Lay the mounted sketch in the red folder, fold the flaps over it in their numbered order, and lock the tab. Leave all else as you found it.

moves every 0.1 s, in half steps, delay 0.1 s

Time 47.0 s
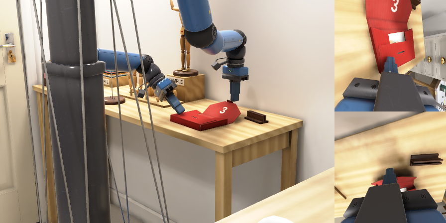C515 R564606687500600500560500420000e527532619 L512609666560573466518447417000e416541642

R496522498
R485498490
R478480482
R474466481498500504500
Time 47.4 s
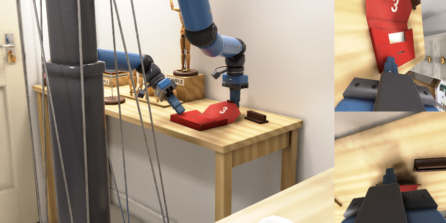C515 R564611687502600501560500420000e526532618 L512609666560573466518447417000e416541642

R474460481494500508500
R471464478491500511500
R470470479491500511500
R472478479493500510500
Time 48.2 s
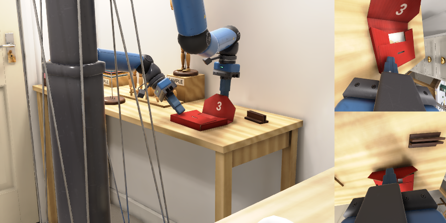C515 R552599678492600495560500420000e521536610 L512609666560573466518447417000e416541642

hold
hold
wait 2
R501500499
hold
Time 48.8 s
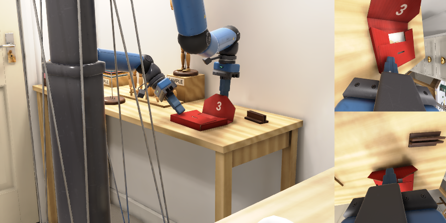C515 R552600678492600494560500420000e521536611 L512609666560573466518447417000e416541642

hold
hold
R497514500487500518500
R494528497475500532500
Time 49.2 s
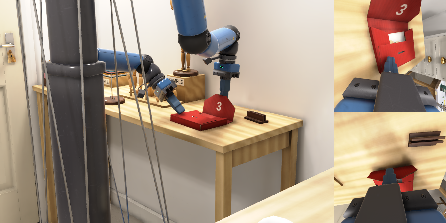C515 R552600678490599493560500420000e521536610 L512609666560573466518447417000e416541642

R493542496481500523500
R489554491
R483562488
R478574482
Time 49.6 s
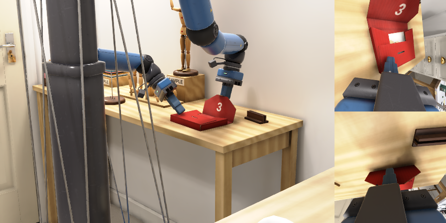C515 R550609676476595482560500420000e528531620 L512610666560573466518447417000e416541642

R490534495
R494504497501500499500
R494490497510500488500
R492484494519500477500
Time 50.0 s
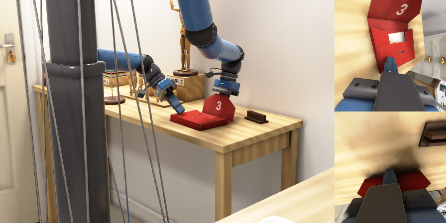C515 R548615675480597485560500420000e525533616 L512610666560573466518447417000e416541642

R488480490521500472500
R485480487521500472500
R482484487522500471500
R483488488521500472500
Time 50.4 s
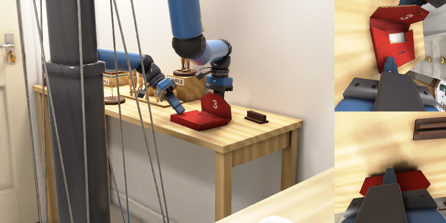C515 R546611673499600500560500420000e517538604 L512609666560573466518447417000e416541642

R489494491512500483500
hold
hold
hold
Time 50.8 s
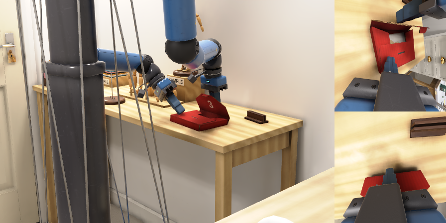C515 R544609672510599507560500420000e511541594 L512609666560573466518447417000e416541642

hold
R497500500
hold
hold
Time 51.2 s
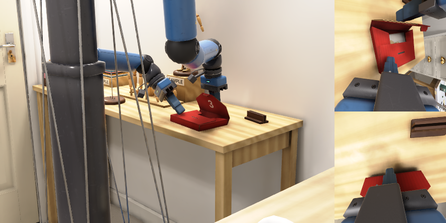C515 R544609672510599507560500420000e511541594 L512609666560573466518447417000e416541642

R490498493509502489500
R484496485518506478500
R478496482521504472500
R478496482521502472500
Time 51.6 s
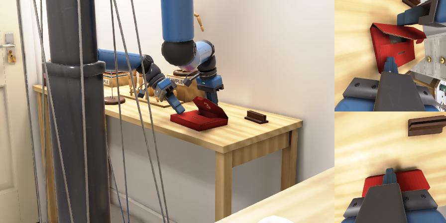C515 R541609670524596517558500418000e507541584 L512610666560573466518447417000e416541642

R477494484516500479500
R477494484510500485500
R481496485
R482498487
